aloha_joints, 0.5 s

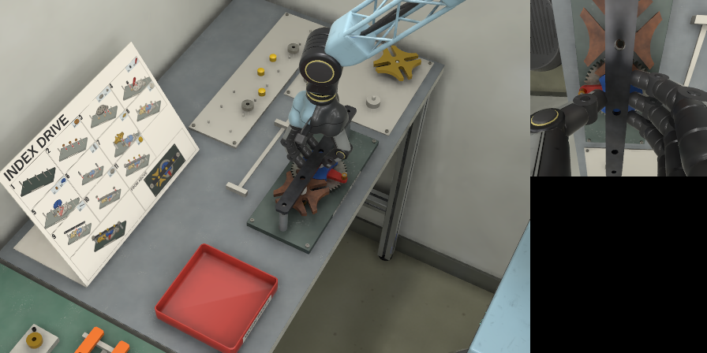R joints 38 29 38 117 -27 43 16, 622 -68 87, 0 0 -100, 100 2 0, 24, tips 0 -26 175, 30 21 178, 0 21 178, -30 21 178. Torso joints 495. Base. Camera 154 940 1371, 32 -54 -78, -86 -51 0
[0.660, 0.513, 0.664, 2.042, -0.467, 0.742, 0.280, 0.16, 0.000, -0.026, 0.175, 0.030, 0.021, 0.178, 0.000, 0.021, 0.178, -0.030, 0.021, 0.178, 0.495, 0.000, 0.000, 0.000]

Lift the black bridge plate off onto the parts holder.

[0.591, 0.635, 0.645, 1.822, -0.494, 0.857, 0.278, 0.06, 0.000, -0.005, 0.166, 0.030, 0.007, 0.174, 0.000, 0.007, 0.174, -0.030, 0.008, 0.174, 0.496, 0.000, 0.000, 0.000]
